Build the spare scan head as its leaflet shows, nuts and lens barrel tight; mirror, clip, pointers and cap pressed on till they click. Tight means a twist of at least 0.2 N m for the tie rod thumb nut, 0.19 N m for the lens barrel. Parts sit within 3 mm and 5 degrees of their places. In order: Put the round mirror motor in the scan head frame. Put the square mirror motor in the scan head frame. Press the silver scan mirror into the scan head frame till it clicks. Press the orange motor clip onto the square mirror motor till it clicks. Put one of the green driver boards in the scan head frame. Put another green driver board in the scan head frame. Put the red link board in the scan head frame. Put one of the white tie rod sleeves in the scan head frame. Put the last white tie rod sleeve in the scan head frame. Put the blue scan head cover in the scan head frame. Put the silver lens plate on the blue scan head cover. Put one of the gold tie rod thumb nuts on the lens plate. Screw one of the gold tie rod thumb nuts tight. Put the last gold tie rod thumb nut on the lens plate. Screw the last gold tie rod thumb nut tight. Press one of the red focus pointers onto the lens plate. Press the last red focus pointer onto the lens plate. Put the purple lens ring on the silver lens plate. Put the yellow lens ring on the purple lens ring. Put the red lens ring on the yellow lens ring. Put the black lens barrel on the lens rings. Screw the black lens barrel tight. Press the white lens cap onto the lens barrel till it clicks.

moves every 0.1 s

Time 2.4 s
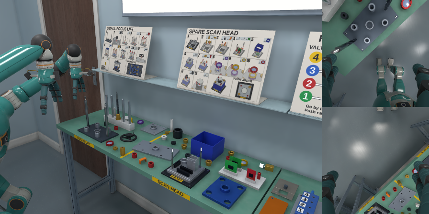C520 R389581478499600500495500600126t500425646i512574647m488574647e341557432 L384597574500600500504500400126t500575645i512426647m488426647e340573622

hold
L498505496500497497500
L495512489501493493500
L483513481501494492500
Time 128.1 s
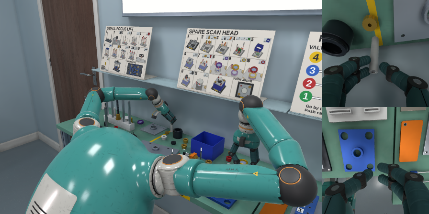C520 R572625435500600500577500436007t500487646i512512647m488512647e575589364 L514643588549581533443500582014t500516646i512484647m488485647e412597560

Lt500494500i500506500m500506500
Lt500499499i500501499m500502499
Lt500496498i500503498m500504498
Lt500492496i500505497m500506497
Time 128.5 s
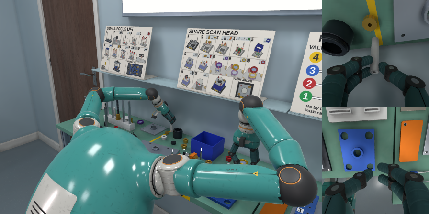C520 R572625435500600500577500436007t500487646i512512647m488512647e575589364 L514643588549581533443500582009t500513646i512488647m488488648e412597560

hold
Li500504499
Lm500506498
hold
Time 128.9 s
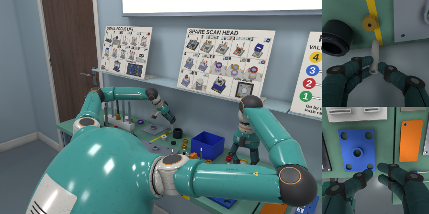C520 R572625435500600500577500436007t500487646i512512647m488512647e575589364 L514643588549581533443500582006t500512645i512489646m488488647e412597560

Lt500494498
L498496498500502500500
L496489494500504500500e494493498
L491480487500509500500e487490496
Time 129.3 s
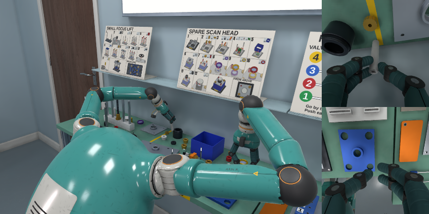C520 R572625435500600500577500436007t500487646i512512647m488512647e574589364 L514642587549581532445500583006t500512645i512489646m488488647e411596560

L486473478500516500500e478490494
L481467471500522499500e472491492
L478461465500525499500e470490490
L478460462499527500500e475490490
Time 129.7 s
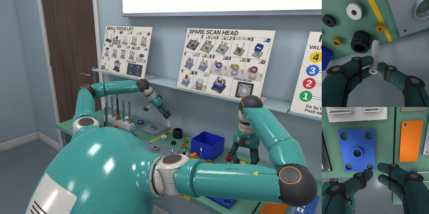C520 R572625435500600500577500436007t500487646i512512647m488512647e574589364 L506628574557580517472500596006t500512645i512489646m488488647e399592556

L480460460499529500500
L485462458499530501500
L492466456499530502500
L502472454500530504500
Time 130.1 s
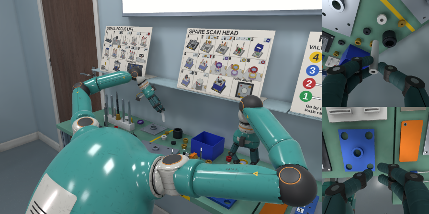C520 R572625435500600500577500436007t500487646i512512647m488512647e574589364 L499612556558581492514500599006t500512645i512489646m488488647e395588554

L511478452501530505500
L519484451501529507500
L526489450502528507500e555486504
L529493449504529507500
